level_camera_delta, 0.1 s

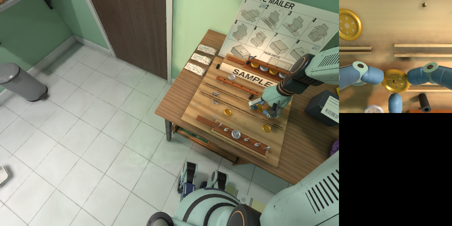R 410 565 276, 0 100 0, -52 0 86, 33, tips 0 -25 132, 21 12 132, -21 12 132. Base. Camera 615, 0 91 41, 100 0 0

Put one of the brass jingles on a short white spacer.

R477488464500500500485t500502499i498499499m503499499 B500500500
